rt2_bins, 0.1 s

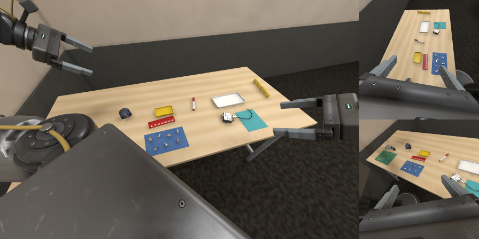R 458 -56 392, -2 79 -61, 100 2 -1, 110. L 261 567 451, 71 -32 -62, -58 -77 -26, 110. Camera 111 46 650, 50 38 -78, 60 -80 0

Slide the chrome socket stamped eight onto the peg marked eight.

0 128 128 136 128 128 128 0 128 128 136 128 128 128 0
